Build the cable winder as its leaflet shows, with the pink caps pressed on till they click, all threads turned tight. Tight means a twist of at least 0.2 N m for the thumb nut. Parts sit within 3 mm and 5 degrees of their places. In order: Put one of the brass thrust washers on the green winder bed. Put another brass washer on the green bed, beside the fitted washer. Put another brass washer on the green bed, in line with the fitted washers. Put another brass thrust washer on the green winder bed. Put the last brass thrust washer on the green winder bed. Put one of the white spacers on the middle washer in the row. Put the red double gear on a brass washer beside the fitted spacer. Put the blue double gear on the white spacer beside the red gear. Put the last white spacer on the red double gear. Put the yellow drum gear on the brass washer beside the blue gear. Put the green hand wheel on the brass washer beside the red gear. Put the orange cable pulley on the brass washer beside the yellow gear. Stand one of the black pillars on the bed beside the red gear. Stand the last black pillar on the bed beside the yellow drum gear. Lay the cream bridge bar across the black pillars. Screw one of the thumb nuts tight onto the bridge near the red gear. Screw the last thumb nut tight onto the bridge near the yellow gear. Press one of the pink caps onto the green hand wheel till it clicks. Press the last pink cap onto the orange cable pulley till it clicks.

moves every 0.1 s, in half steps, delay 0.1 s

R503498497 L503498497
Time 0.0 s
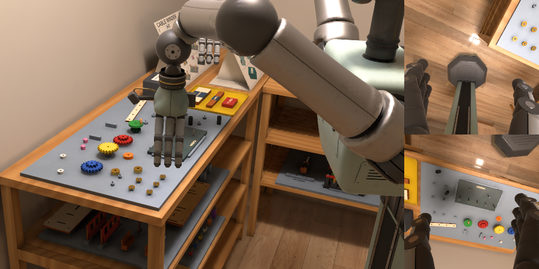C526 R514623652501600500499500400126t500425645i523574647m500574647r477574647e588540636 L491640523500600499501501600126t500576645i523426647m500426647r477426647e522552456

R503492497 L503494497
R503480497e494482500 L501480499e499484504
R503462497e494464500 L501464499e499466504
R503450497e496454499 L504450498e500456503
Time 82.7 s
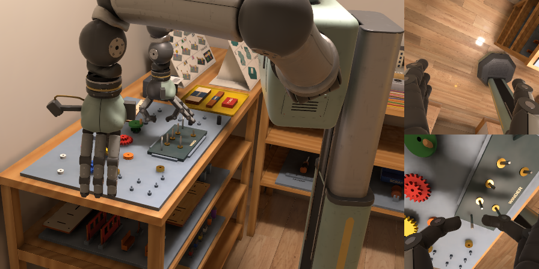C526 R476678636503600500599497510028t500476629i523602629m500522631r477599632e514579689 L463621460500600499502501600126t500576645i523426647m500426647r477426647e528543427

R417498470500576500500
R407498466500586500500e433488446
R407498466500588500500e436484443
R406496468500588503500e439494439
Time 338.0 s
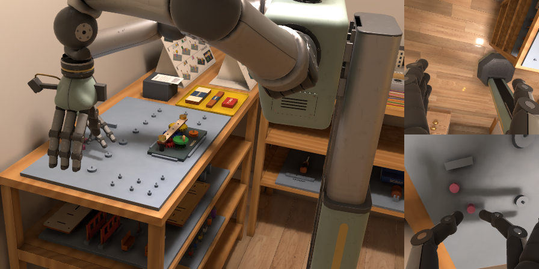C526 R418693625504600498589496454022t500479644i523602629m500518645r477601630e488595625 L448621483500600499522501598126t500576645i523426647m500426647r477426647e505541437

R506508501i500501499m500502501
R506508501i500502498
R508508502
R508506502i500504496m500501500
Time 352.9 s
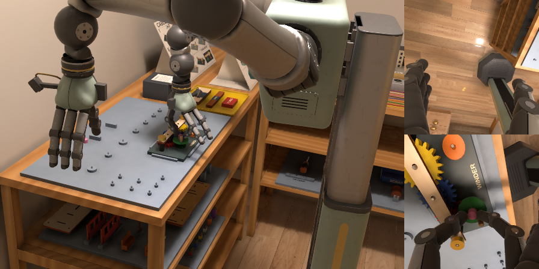C526 R495686632503600498582496443013t500485643i523598633m500515645r477599632e527581690 L448621483500600499522501598126t500576645i523426647m500426647r477426647e505541437

Rt500499501i500503498m500498500
Rt500503499i500497503m500492498r500499500
Ri500494505m500491498r500497503
Rt500502501i500501499m500502501r500504496
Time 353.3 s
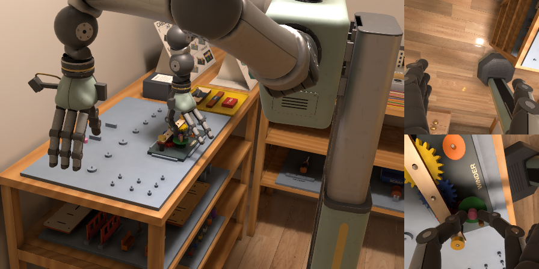C526 R495686632503600498582496443012t500485644i523601631m500514646r477597634e527581690 L448621483500600499522501598126t500576645i523426647m500426647r477426647e505541437

Rt500501500i500502498m500499500r500506495
Rt500504499i500498502m500495498r500502498
Ri500494505m500493497r500494505
R503498499t500505498m500492497r500494505
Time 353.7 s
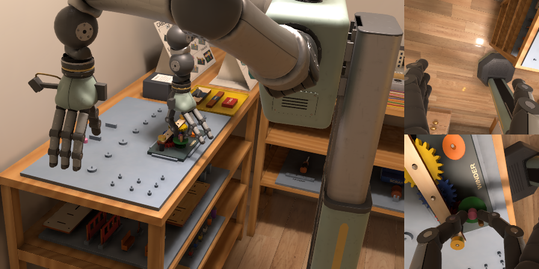C526 R495686632503600498582496443012t500486645i523600632m500515646r477600631e527581690 L448621483500600499522501598126t500576645i523426647m500426647r477426647e505541437

R503496499i500494505m500493498r500494505
Ri500493505r500495504
hold
Ri500497502
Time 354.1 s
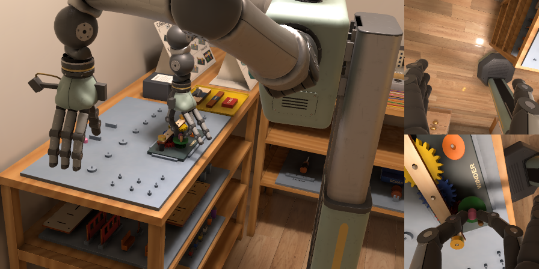C526 R495685632503600498582496443011t500486644i523593637m500514646r477594636e527581690 L448621483500600499522501598126t500576645i523426647m500426647r477426647e505541437

Ri500498501
hold
Ri500498501
Ri500497502
hold
R502496501
R502488501
R502486501
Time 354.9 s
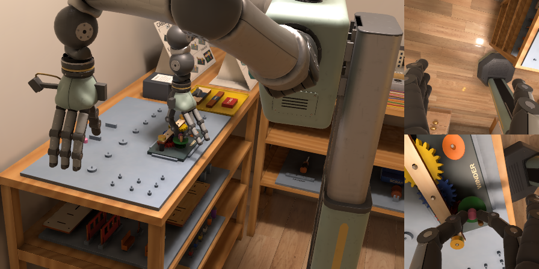C526 R495685632503600498582496443011t500486644i523586641m500514646r477591638e527581690 L448621483500600499522501598126t500576645i523426647m500426647r477426647e505541437

hold
R503498499
hold
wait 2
R504502500
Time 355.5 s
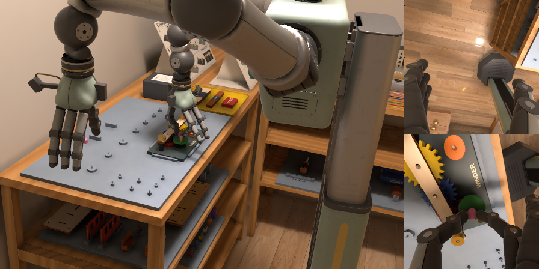C526 R495683632503600498582496443011t500486644i523586642m500514646r477591638e528580690 L448621483500600499522501598126t500576645i523426647m500426647r477426647e505541437

R504506500
R502506501
R502504501
R503504499
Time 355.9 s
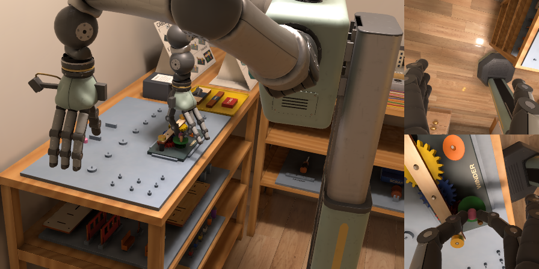C526 R495685632503600498582496443011t500486644i523586642m500514646r477591638e527581690 L448621483500600499522501598126t500576645i523426647m500426647r477426647e505541437

R503504499
R502504501
R502506501
R503506499
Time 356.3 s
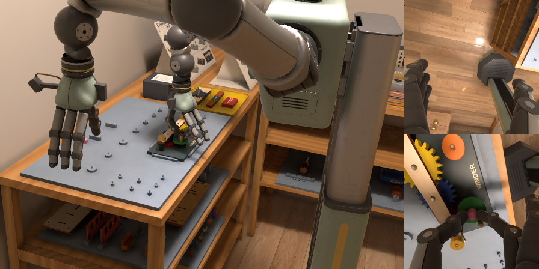C526 R495686632503600498582496443011t500486644i523586642m500514646r477591638e527581690 L448621483500600499522501598126t500576645i523426647m500426647r477426647e505541437

R502498501
hold
hold
hold
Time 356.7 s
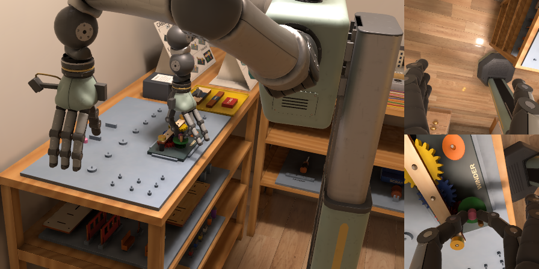C526 R495686632503600498582496443010t500486644i523586642m500514646r477591638e527581690 L448621483500600499522501598126t500576645i523426647m500426647r477426647e505541437

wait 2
R503500499t500503499m500494498
Rt500501500m500498499
Rt500499500m500501500
hold
Rt500499500m500501500
Rt500499500m500501500
Rt500498500m500502500
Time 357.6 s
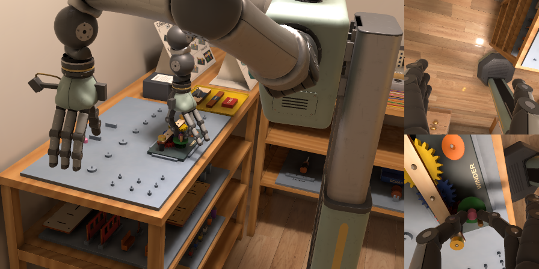C526 R495686632503600498582496443014t500485644i523586642m500516646r477591638e527581690 L448621483500600499522501598126t500576645i523426647m500426647r477426647e505541437

Rt500497500
Rt500498500m500501500
Rt500497500i500507495r500505496
Ri500510493m500501500r500506496
R502496501i500511492
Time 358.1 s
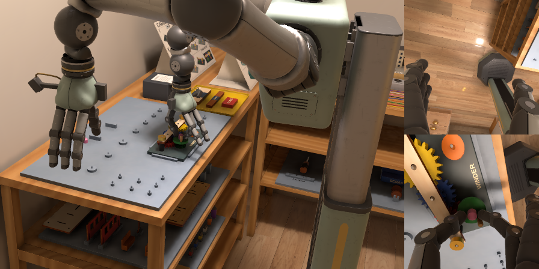C526 R495686632503600498582496443018t500482644i523588640m500517646r477592638e527581690 L448621483500600499522501598126t500576645i523426647m500426647r477426647e505541437

R502492501i500511492
R502490501t500499500i500508494r500507494
R503488499
Ri500502498
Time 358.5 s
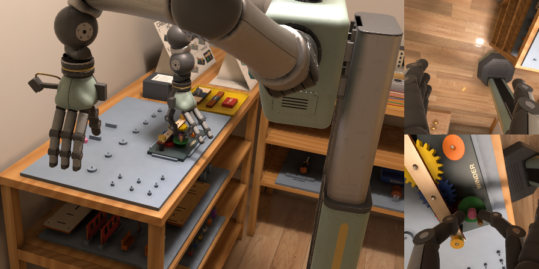C526 R495685632503600498582496443020t500481644i523600632m500518646r477597634e528581690 L448621483500600499522501598126t500576645i523426647m500426647r477426647e505541437

R502496501i500501499
hold
Ri500503497r500501499
Ri500502498
Rt500504500m500496500
hold
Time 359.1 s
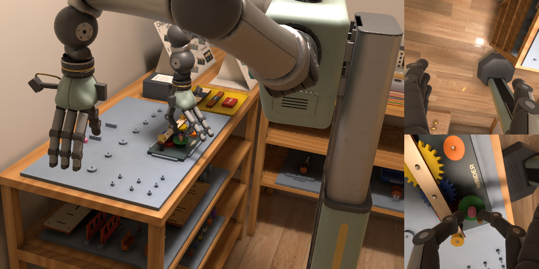C526 R495684632503600498582496443020t500480644i523600631m500518646r477602629e528580690 L448621483500600499522501598126t500576645i523426647m500426647r477426647e505541437

hold
Rt500504500m500496500
Rt500504500m500496500
Rm500496500
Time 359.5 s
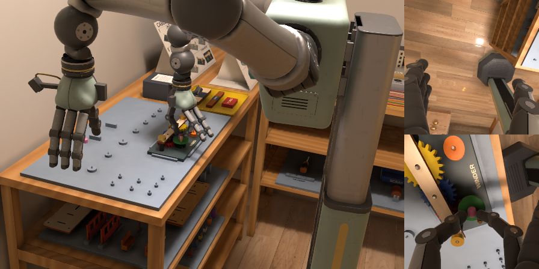C526 R495684632503600498582496443012t500485644i523600632m500514646r477603629e528580690 L448621483500600499522501598126t500576645i523426647m500426647r477426647e505541437

Rt500504500m500496500
Rt500504500m500501500
Rt500503499m500494498
Rt500504498i500501499m500491496r500497502
R502504501m500490496r500496503
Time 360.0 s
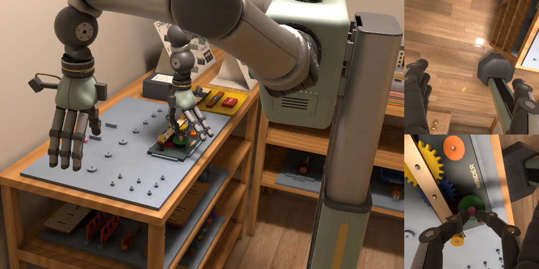C526 R495684632503600498582496443006t500488645i523600632m500512646r477602629e528580690 L448621483500600499522501598126t500576645i523426647m500426647r477426647e505541437

R502510501t500503499i500500499m500493498r500496504
R502514501i500500499
R502518501t500503499r500498502
R502522501m500493498r500499501
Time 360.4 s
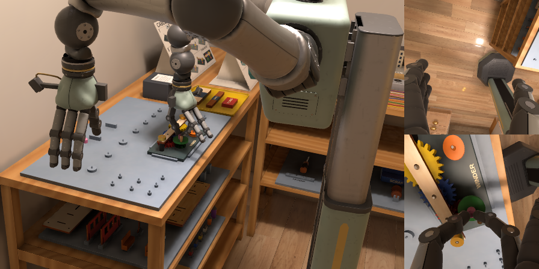C526 R495684632503600498582497443003t500489644i523597634m500510645r477599632e528580690 L448621483499600500522501598126t500576645i523426647m500426647r477426647e505541437

R503526502r500501499
R503526502r500501499
hold
R503524502
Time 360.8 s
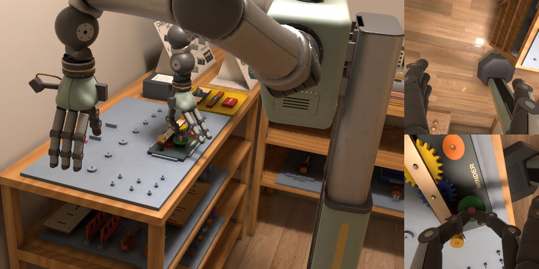C526 R495685632502600498582497443004t500489643i523595636m500510644r477597634e527581690 L448621483499600500522501598126t500576645i523426647m500426647r477426647e505541438

hold
Rt500502500i500504497m500494499
R503516502t500501500i500501499m500497500r500501499
R503508502t500499500i500501500m500500501r500501500
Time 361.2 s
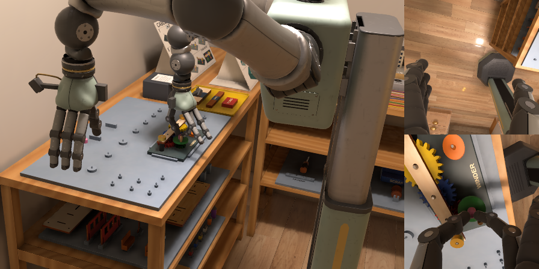C526 R495685632503600498582497443004t500489643i523596635m500511644r477596635e527581690 L448621483500600500522501598126t500576645i523426647m500426647r477426647e505541438

R503506502i500499501
R503504502t500498500i500499501m500501500
Rm500501500r500501500
Rt500497500m500502500r500501500
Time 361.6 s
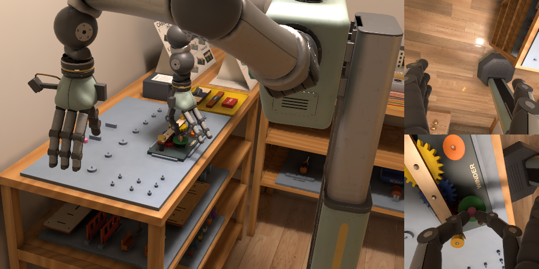C526 R495684632503600498582496443006t500488643i523595635m500512644r477596635e528581690 L448621483500600499522501598126t500576645i523426647m500426647r477426647e505541438

R503506499t500496501m500502501
Rm500503501
R502506501t500497501
R503508502
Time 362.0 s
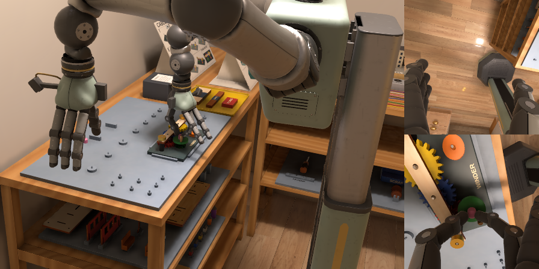C526 R495685632503600498582496443010t500485643i523595636m500512644r477596635e527581690 L448621483500600499522501598126t500576645i523426647m500426647r477426647e505541437

Rt500499500m500503502
Rt500501500
Rm500503502
hold
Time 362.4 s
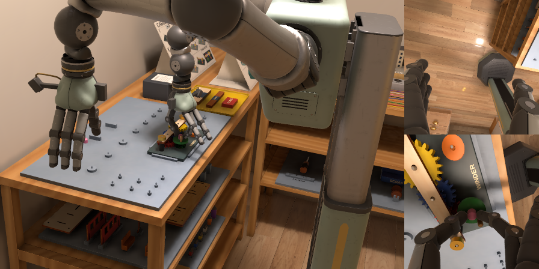C526 R495686632503600498582496443013t500485643i523595636m500515645r477596635e528582690 L448621483500600499522501598126t500576645i523426647m500426647r477426647e505541437

hold
Rm500499500
Rt500497502i500508493m500502502r500506494
Rm500498501
Ri500507494m500497501r500506495
Rt500498501m500495500
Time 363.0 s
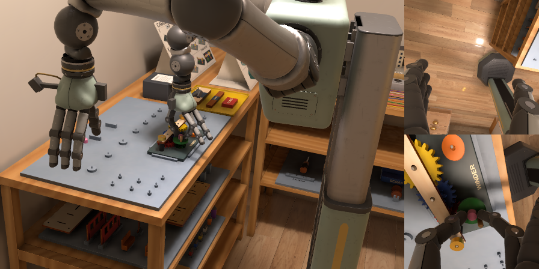C526 R495686632503600498582496443016t500483645i523600632m500516647r477600631e528582690 L448621483500600499522501598126t500576645i523426647m500426647r477426647e505541437

Rt500499500m500495500
Rt500503499i500501499m500496498r500499501
Rt500506498i500497502m500492496r500496503
R500500500i500494505m500492496r500493506
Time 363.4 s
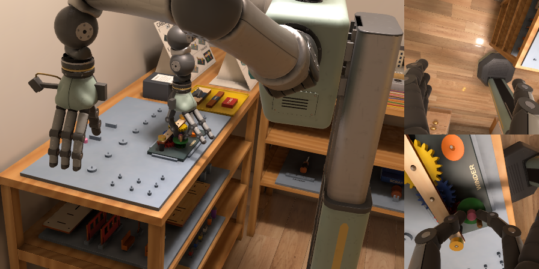C526 R495686632503600498582496443013t500483645i523602630m500514647r477603629e528582690 L448621483500600499522501598126t500576645i523426647m500426647r477426647e505541437

Rt500505499i500494505m500492497
Rt500504499i500494505r500494505
Ri500494505r500494505
R502496501i500493505r500494504
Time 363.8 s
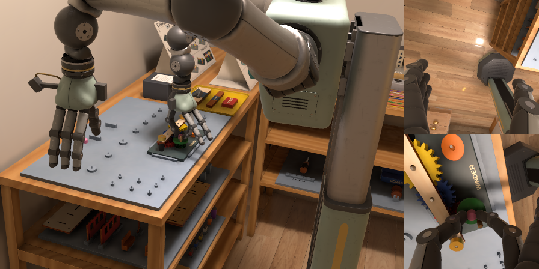C526 R495686632503600498582496443011t500485644i523596635m500513646r477596635e527582690 L448621483500600499522501598126t500576645i523426647m500426647r477426647e505541437

Rm500491497
R500496500i500498501
Ri500498501r500496502
Ri500497502r500495503
hold
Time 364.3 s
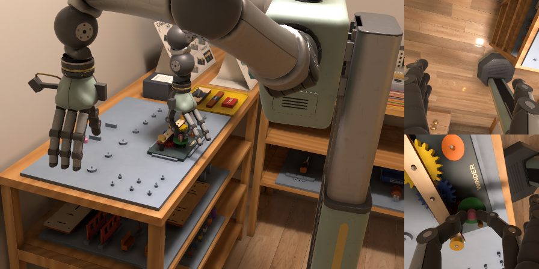C526 R495686632503600498582496443011t500485644i523590639m500514647r477590639e527582690 L448621483500600499522501598126t500576645i523426647m500426647r477426647e505541437

Ri500496502r500495503
Ri500498501
hold
Ri500498501
R502498501r500499500
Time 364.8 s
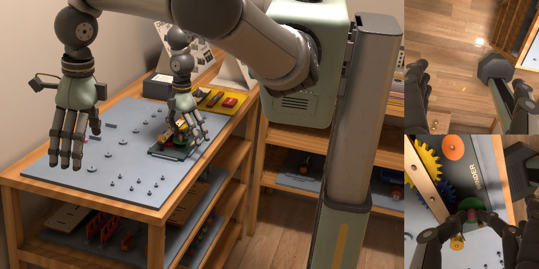C526 R495686632503600498582496443011t500485644i523583643m500514647r477582643e527582690 L448621483500600499522501598126t500576645i523426647m500426647r477426647e505541437

hold
Ri500498501r500499500
hold
Rt500503499m500492497
Rt500501500m500496499
Rt500499500i500501500m500501500
hold
Rt500499500
R503500499t500499500m500500499
Rt500497500m500501500
Rt500494500i500503498m500506499r500504498
Ri500509494m500505500r500511494
Ri500510493r500516490
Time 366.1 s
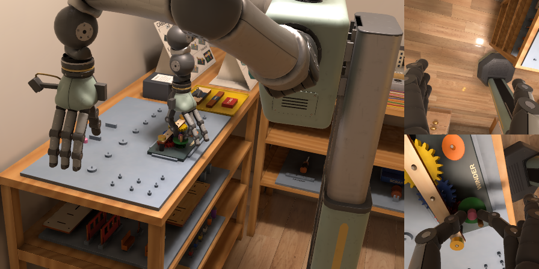C526 R495686632503600498582496443019t500481645i523585642m500518647r477583642e527582690 L448621483500600499522501598126t500576645i523426647m500426647r477426647e505541437

Ri500511492r500515490
R503492499i500511491r500510492
R503484499i500509493r500506495
R502470501
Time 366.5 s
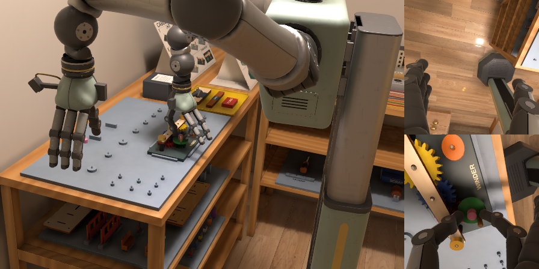C526 R495685632503600498582496443024t500478645i523596634m500520647r477600632e528581690 L448621483500600499522501598126t500576645i523426647m500426647r477426647e505541437

R502456501
R497456501i500501499r500504496
R493468500
R473482503
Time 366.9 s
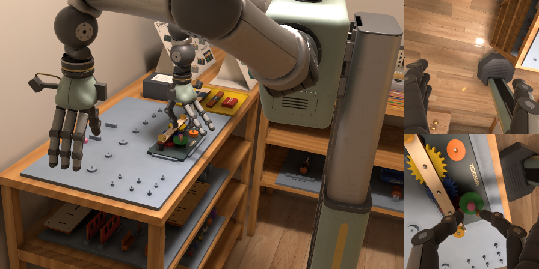C526 R495677632503600498582497443025t500478645i523602629m500520647r477599632e529578691 L448621483500600499522501598126t500576645i523426647m500426647r477426647e505541437

R450494506
R427498506
R405498508e451492465
R396498509e447490460
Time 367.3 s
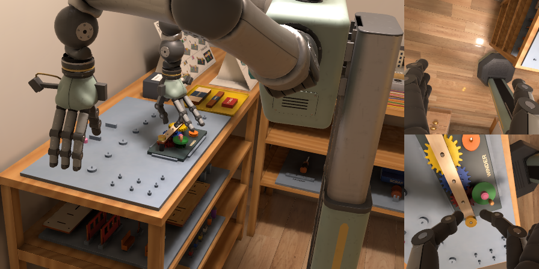C526 R482675633503600498582496443025t500478645i523603629m500520647r477599632e522576686 L448621483500600499522501598126t500576645i523426647m500426647r477426647e505541437

R393498510e444496454
R393498510499502502500e444500449
R390500510
R392510511
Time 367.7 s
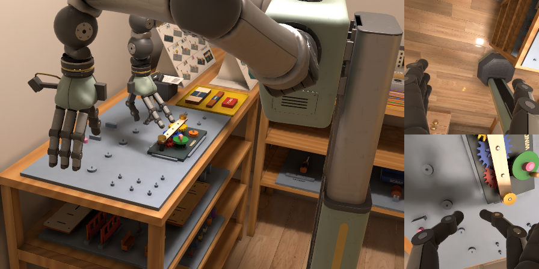C526 R458675635504600497581495442025t500478645i523603629m500520647r477599632e510575675 L448621483500600499522501598126t500576645i523426647m500426647r477426647e505541437

R393522510502502501500
R397534510
R403546511e437532394
R415548511
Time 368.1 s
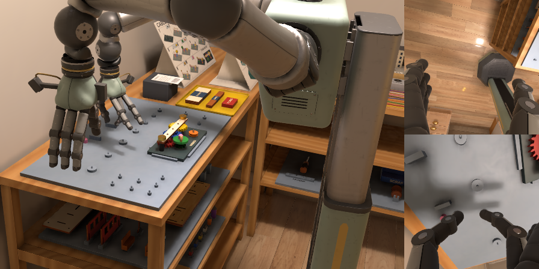C526 R434682636504600497581495441025t500478645i523603629m500520647r477599632e496581655 L448621483500600499522501598126t500576645i523426647m500426647r477426647e505541437

R429542510
R449532508
R472518505
R489506503
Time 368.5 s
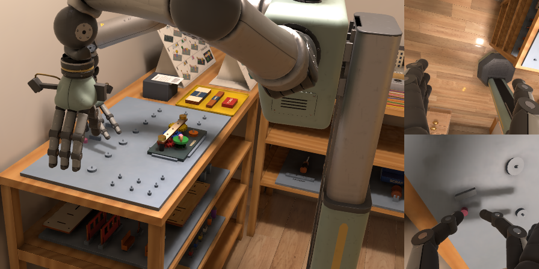C526 R421690638504600497581495441025t500478645i523603629m500520647r477599632e490590638 L448621483500600499522501598126t500576645i523426647m500426647r477426647e505541437

hold
hold
hold
hold
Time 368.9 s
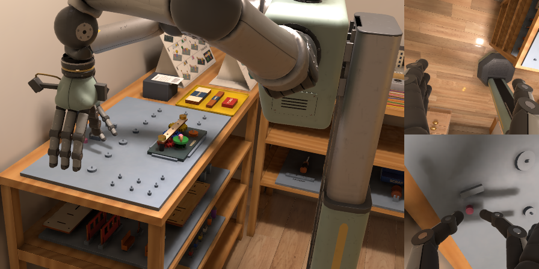C526 R419691638504600497581496441025t500478645i523603629m500520647r477599632e489593633 L448621483500600499522501598126t500576645i523426647m500426647r477426647e505541437

hold
hold
R511496502
hold
hold
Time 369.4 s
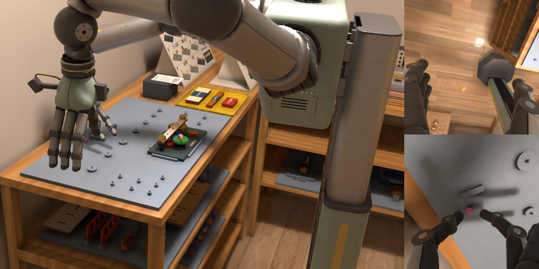C526 R419691638503600498581496441025t500478645i523603629m500520647r477599632e489592634 L448621483500600499522501598126t500576645i523426647m500426647r477426647e505541437

hold
hold
hold
R504500500
R501502498
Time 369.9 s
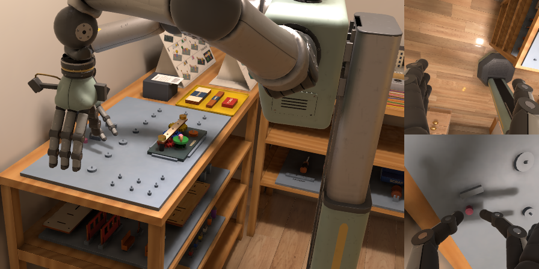C526 R419691638504600498581496441025t500478645i523603629m500520647r477599632e489593634 L448621483500600499522501598126t500576645i523426647m500426647r477426647e505541437

R499504497
R499502497
R501504498
R504506500
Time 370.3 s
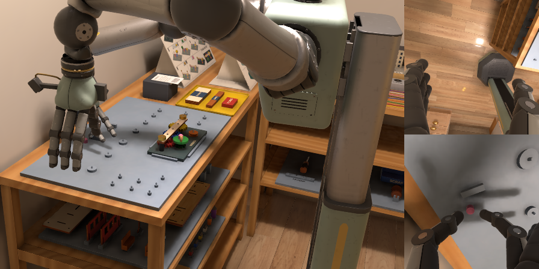C526 R418692637504600498581496441025t500478645i523603629m500520647r477599632e488595629 L448621483500600499522501598126t500576645i523426647m500426647r477426647e505541437

R508506502
R508506502
R507508500
R505508499
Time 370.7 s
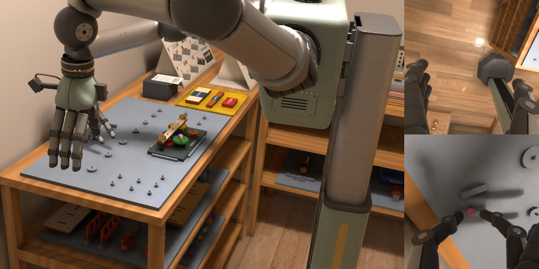C526 R418694637504600498581496441025t500478645i523603629m500520647r477599632e489597629 L448621483500600499522501598126t500576645i523426647m500426647r477426647e505541437

R506506501
R506506501
R506506501
R506508501
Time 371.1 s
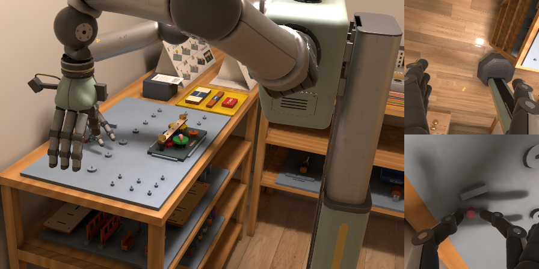C526 R418696637504600498581496441025t500478645i523603629m500520647r477599632e489598628 L448621483500600499522501598126t500576645i523426647m500426647r477426647e505541437

R508508502
R507506500
R507498500
R507496500t500499501
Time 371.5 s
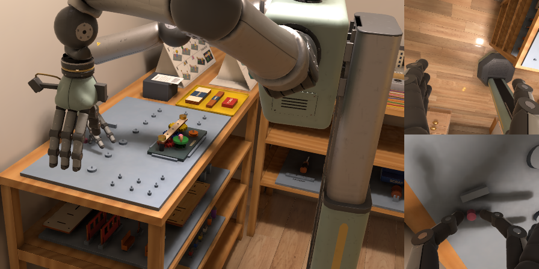C526 R418697637503600498581496441024t500479644i523603629m500520647r477599632e489600627 L448621483500600499522501598126t500576645i523426647m500426647r477426647e505541437

hold
hold
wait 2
Rt500502500m500497500r500504497
R507498500t500505500m500495500
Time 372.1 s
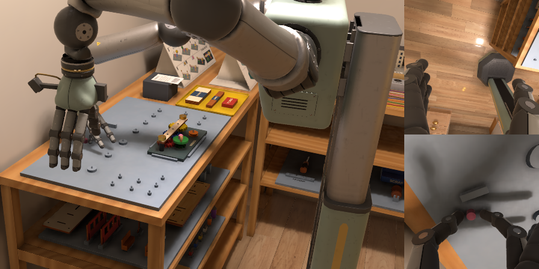C526 R418697637503600498581496441024t500478645i523603629m500520647r477599632e489600627 L448621483500600499522501598126t500576645i523426647m500426647r477426647e505541437

Rm500494500
Rt500505500m500494500
Rt500505500m500494500
Rt500505500m500494500
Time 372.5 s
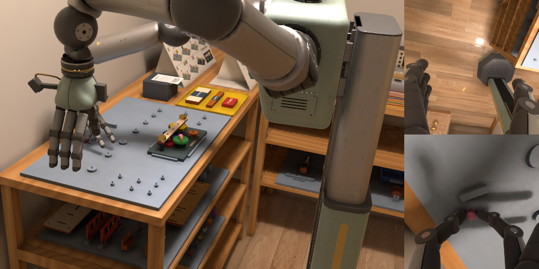C526 R418697637504600498581496441014t500483645i523603629m500514647r477602629e489599627 L448621483500600499522501598126t500576645i523426647m500426647r477426647e505541437

Rt500501499m500498499
Rt500504498i500498502m500494497r500498502
Rt500506497i500494505m500489495r500494505
Rm500490496
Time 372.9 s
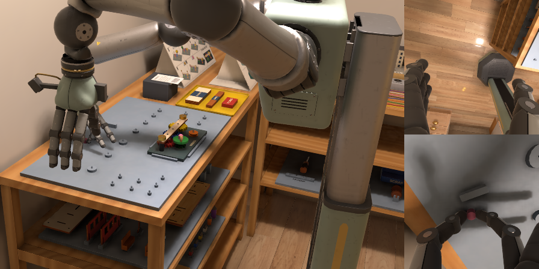C526 R418697637504600498581496441012t500484645i523603629m500513647r477603629e489599627 L448621483500600499522501598126t500576645i523426647m500426647r477426647e505541437

Rt500507498i500494505m500490496r500494505
Ri500494505r500494505
Rt500506498i500494505r500494505
Ri500493505r500493505
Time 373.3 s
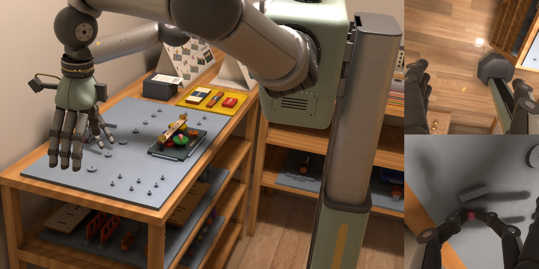C526 R418697637504600498581496441010t500485645i523595635m500512646r477595636e489599627 L448621483500600499522501598126t500576645i523426647m500426647r477426647e505541437

hold
hold
R507492500i500496502r500497502
R507484500i500496503r500497502
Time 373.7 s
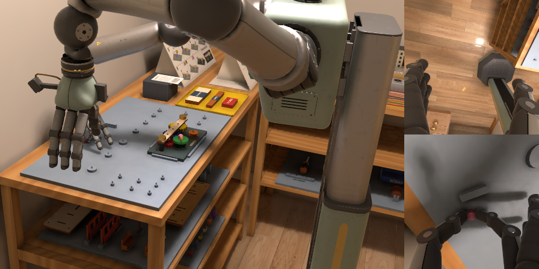C526 R418697637504600498581496441010t500485645i523589640m500512646r477589640e489599628 L448621483500600499522501598126t500576645i523426647m500426647r477426647e505541437

R508464502
R512448503500502500500i500496502
R523436504500504500500i500501499
R538430506500508500500
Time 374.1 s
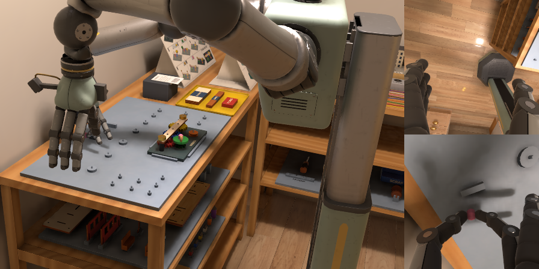C526 R418690637503600498581496441010t500485645i523585642m500512646r477586642e489593632 L448621483500600499522501598126t500576645i523426647m500426647r477426647e505541437

R560434512498512499500i500499500
R579446516498514499500
R594464517498518499500e558464607
R604482516498520499500i500496502e565468600
